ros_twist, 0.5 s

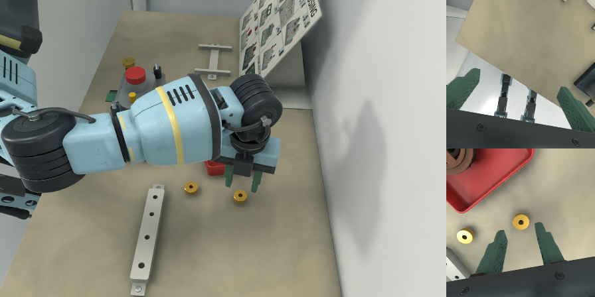R 549 -545 60, 0 1 -100, 84 -54 0, 40. L 471 82 233, 0 0 -100, 0 -100 0, 110. Base. Camera 337 -944 661, 26 61 -75, 94 -33 5

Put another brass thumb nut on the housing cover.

right_twist: {linear: {x: 0.002, y: -0.001, z: -0.038}, angular: {x: 0.00, y: 0.00, z: 0.01}}
right_gripper: {position: 0.040}
left_twist: {linear: {x: 0.000, y: 0.000, z: 0.000}, angular: {x: 0.00, y: 0.00, z: 0.00}}
left_gripper: {position: 0.110}
cmd_vel: {linear: {x: 0.000, y: 0.000}, angular: {z: 0.000}}
